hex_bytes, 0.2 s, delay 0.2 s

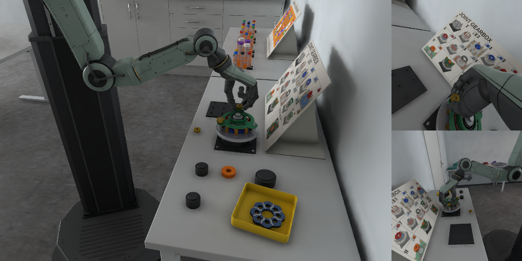R 146 491 927, 1 100 0, 99 -1 13, 17, tips 19 37 148, 31 73 150, 8 74 150, -13 52 68. Base. Camera 603, -1 54 84, 100 2 0

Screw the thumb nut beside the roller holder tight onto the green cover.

7DD8138067FE7FF80ECD48017D680380382D804800824802800800800800800800
